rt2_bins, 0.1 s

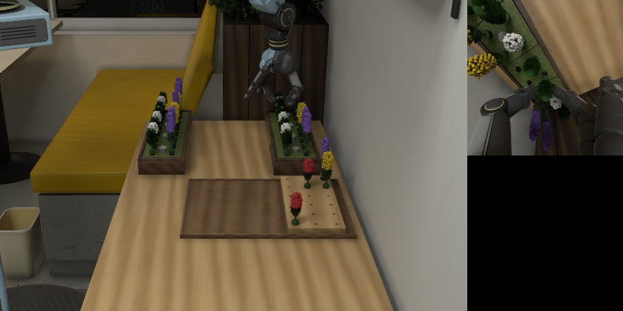R 886 -85 138, 13 7 -99, -44 90 1, 30, tips 0 -28 176, 30 108 170, 0 25 178, -30 97 176. Base. Camera -223 -1707 780, 46 80 -39, 87 -50 0

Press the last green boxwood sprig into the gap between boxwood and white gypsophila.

0 128 128 125 128 128 128 230 128 128 128 128 128 128 128 128 128 128 128 128 128 128 128
